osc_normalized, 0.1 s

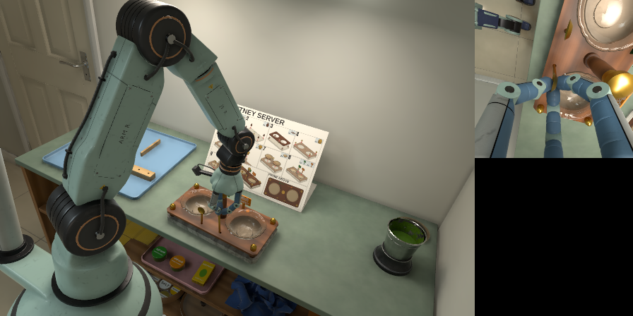R 335 -112 139, -5 8 -100, 97 -24 -7, 3, tips 0 -10 145, 10 5 146, -7 3 145. Base. Camera -315 -467 831, 74 36 -56, 48 -87 7

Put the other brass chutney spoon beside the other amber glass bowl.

[-0.001, -0.010, 0.002, 0.019, -0.005, 0.000, 1.00, 0.000, 0.000, 0.000, 0.000, 0.000, 0.000, 0.000, 0.000, 0.000, 0.000, 0.000, 0.000]
